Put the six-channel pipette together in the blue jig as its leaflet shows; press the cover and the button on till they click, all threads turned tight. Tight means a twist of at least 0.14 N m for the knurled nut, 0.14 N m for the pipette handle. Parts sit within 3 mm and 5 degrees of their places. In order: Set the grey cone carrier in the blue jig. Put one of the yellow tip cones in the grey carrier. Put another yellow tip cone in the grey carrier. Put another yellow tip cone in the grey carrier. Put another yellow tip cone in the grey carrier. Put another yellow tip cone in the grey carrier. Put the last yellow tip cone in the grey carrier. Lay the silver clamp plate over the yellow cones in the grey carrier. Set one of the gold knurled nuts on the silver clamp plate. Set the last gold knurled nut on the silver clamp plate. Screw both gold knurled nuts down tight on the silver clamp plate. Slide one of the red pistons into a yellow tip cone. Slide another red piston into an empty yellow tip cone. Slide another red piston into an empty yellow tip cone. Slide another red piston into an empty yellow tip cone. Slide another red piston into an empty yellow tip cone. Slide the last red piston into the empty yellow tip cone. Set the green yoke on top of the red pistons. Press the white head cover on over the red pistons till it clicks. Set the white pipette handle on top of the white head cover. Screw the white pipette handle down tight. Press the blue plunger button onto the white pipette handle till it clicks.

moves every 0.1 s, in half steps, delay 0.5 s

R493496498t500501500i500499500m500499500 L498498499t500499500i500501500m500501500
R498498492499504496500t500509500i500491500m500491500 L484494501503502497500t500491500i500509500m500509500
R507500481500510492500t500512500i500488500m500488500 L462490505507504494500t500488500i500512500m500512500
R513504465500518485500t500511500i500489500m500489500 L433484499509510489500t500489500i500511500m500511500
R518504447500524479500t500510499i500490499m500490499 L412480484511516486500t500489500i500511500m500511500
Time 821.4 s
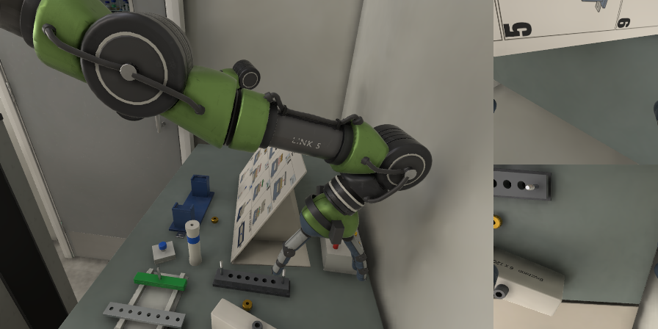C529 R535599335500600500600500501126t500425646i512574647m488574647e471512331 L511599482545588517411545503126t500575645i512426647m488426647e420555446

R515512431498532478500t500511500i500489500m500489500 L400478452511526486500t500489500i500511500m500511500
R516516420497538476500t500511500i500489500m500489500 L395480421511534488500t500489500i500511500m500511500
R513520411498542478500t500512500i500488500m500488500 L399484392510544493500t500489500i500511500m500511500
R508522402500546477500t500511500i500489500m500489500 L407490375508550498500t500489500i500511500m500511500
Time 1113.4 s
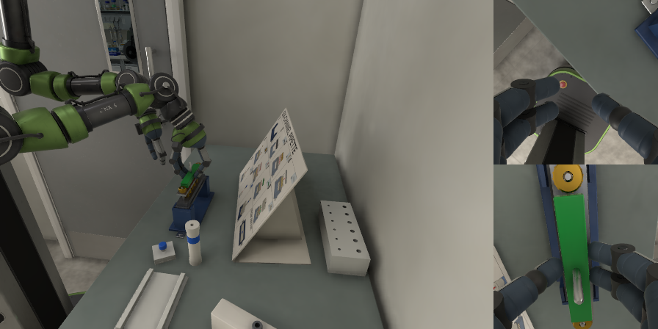C529 R463600419495600501401495516019t500481645i512518647m488518647e386548362 L433604450508599514555508417026t500522645i512479647m488479647e333545466

R503430490500506500500
R508448475500512500500
R521470448500526500500
R530486419500538500500
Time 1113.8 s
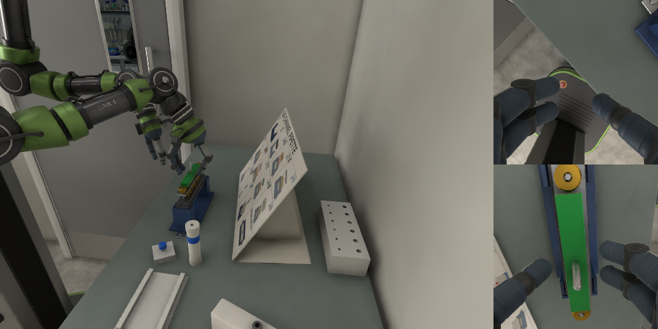C529 R463595419496600501401495516043t500469645i512530647m488529647e386548362 L433604450508599514555508417026t500522645i512479647m488479647e333545466

R543504387498552500500
R549516369498566500500
R555524360498576500500
R554526356498584500500
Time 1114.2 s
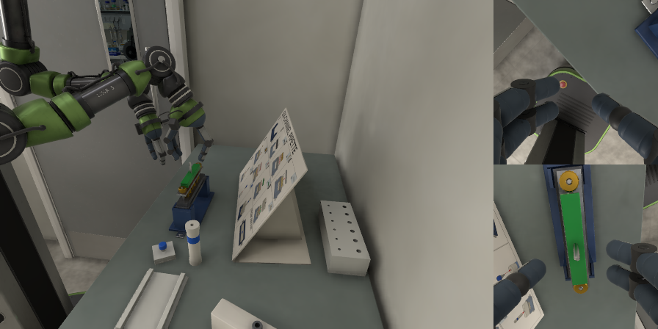C529 R464584418496600502402496518049t500466645i512533647m488533647e388548363 L433604450508599514555508417026t500522645i512479647m488479647e333545466

R556528356498590498500
R556528356498594498500
R556528356498596498500
R556528356498596500500
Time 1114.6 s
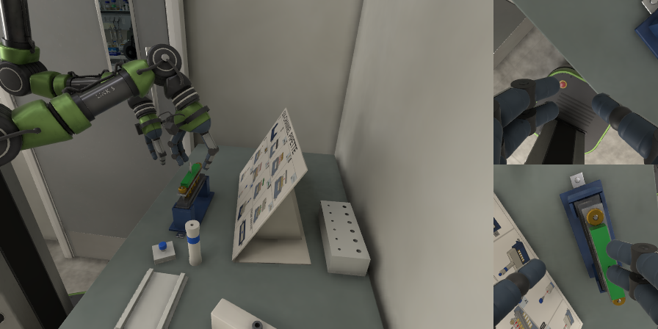C529 R470583402496600503410495543049t500466645i512533647m488533647e388548361 L433604450508599514555508417026t500522645i512479647m488479647e333545466

R556528354496594500500
R556528356496592500500
R556528356496588500500
R556526358498584500500
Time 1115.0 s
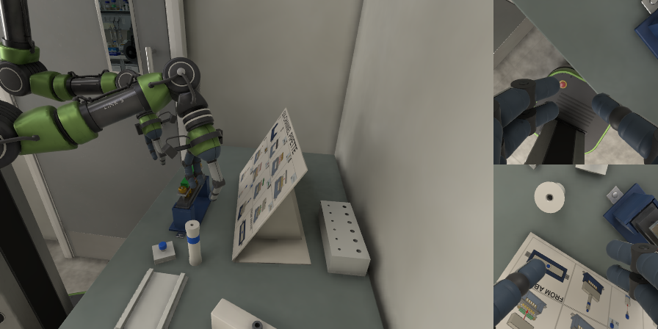C529 R480588379497600504441495581049t500466645i512533647m488533647e392547360 L433604450508599514555508417026t500522645i512479647m488479647e333545466

R553526360498574500500
R549524369498566498500
R541520389498550498500
R530514417498536498500
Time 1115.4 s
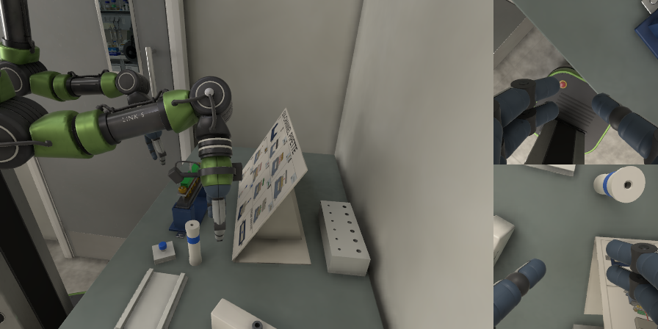C529 R489593355499600504491496600049t500466645i512533647m488533647e403545358 L433604450508599514555508417026t500522645i512479647m488479647e333545466

R517506450498520500500
hold
hold
hold
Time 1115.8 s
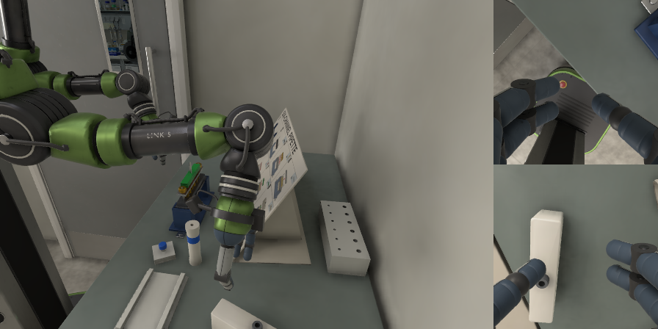C529 R499598332501600504536496593049t500466645i512533647m488533647e418540352 L433604450508599514555508417026t500522645i512479647m488479647e333545466

hold
hold
hold
hold
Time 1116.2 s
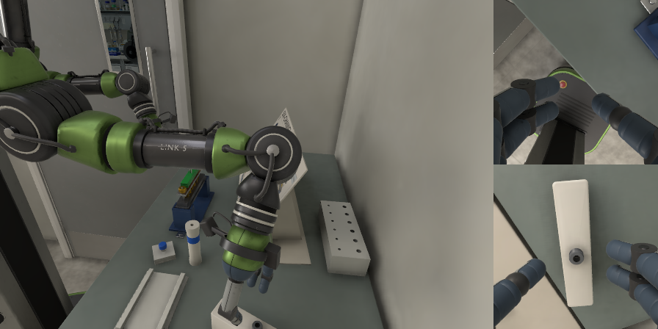C529 R503600321501600503550497586049t500466645i512533647m488533647e426536348 L433604450508599515555508417026t500522645i512479647m488479647e333545466

R498498502
hold
hold
R506514497
R514532495
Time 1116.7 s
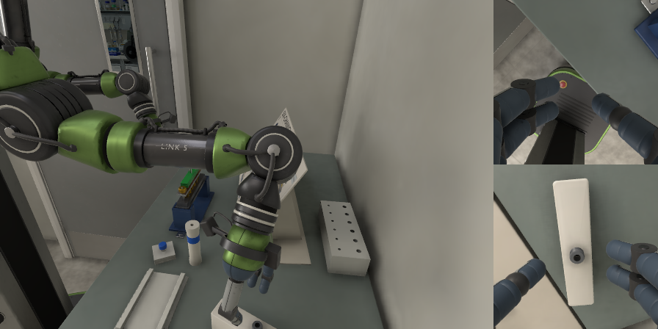C529 R503600321501600503550497586049t500466645i512533647m488533647e426535348 L433604450508599514555508417026t500522645i512479647m488479647e333545466

R519548490502502498500
R521556490
R515560492
R506560495
R500556498
R498548500
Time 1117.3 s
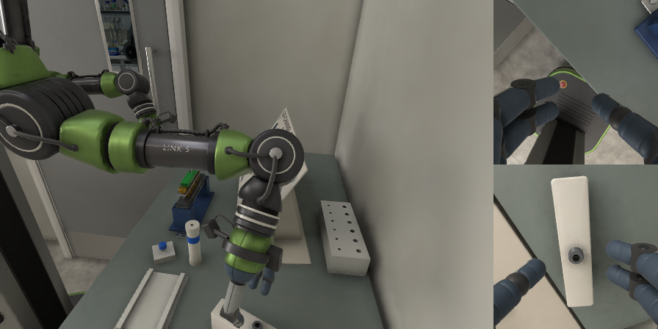C529 R504602320501600503550497586049t500466645i512533647m488533647e428535347 L433604450508599514555508417026t500522645i512479647m488479647e333545466

R496532500
hold
R498504500
hold
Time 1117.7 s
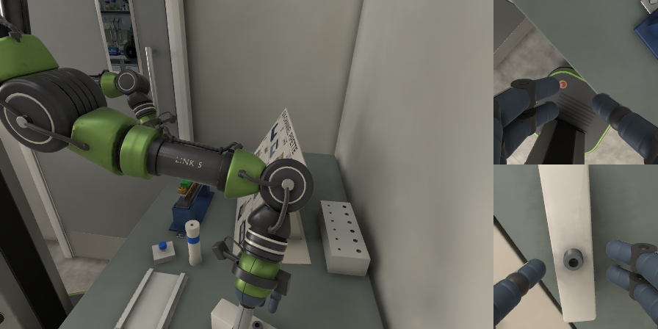C529 R507612319502600503551496586049t500466645i512533647m488533647e433531346 L433604450508599515555508417026t500522645i512479647m488479647e333545466

hold
hold
Rt500505500i500495500m500495500
R498498500500502500500
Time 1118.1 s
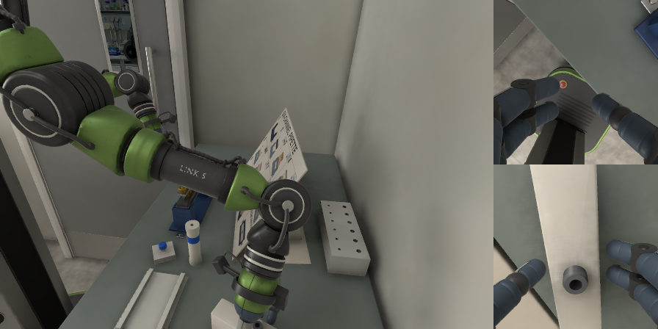C529 R507619319502600503551496586049t500466645i512533647m488533647e436528345 L433604450508599514555508417026t500522645i512479647m488479647e333545466

Ri500495500m500495500
Rt500505500i500495500m500495500
Rt500505500i500495500m500495500
Ri500495500m500495500
Rt500499500i500495500m500498500
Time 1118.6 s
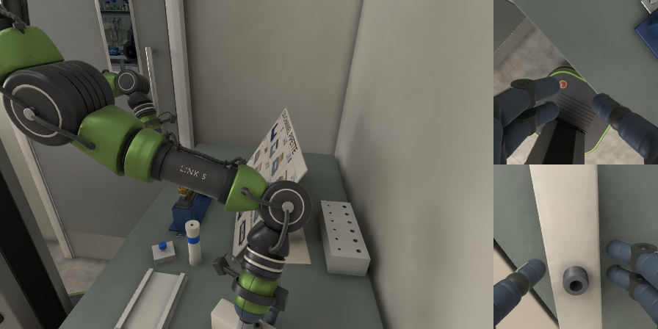C529 R507619319502600503551496586048t500467645i512532647m488532647e437528345 L433604450508599514555508417026t500522645i512479647m488479647e333545466

Rt500504499i500497499m500496499
Rt500510497i500494498m500493498
Rt500515495i500492497m500490497
R498486500498498500500t500514496i500491497
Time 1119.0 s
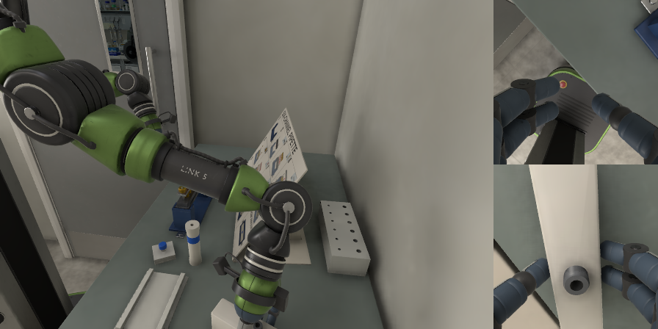C529 R507619319502600503552496585036t500473645i512526647m488526647e437528345 L433604450508599514555508417026t500522645i512479647m488479647e333545466

R498464500498494500500i500490497m500490497
R498432502500486500500
R496396504500476500500
R493368509500464500500
R489352515500454500500
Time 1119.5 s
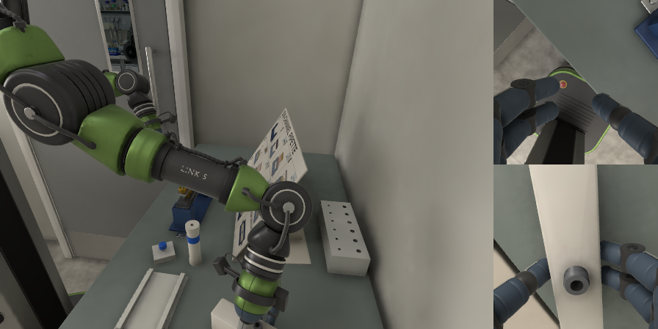C529 R507619319502600503552496585033t500474645i512525646m488525647e437528345 L433604450508599514555508417026t500522645i512479647m488479647e333545466

R482350524500446500500
R477354534500442500500
R470372545500442500500
R465398556500446500500
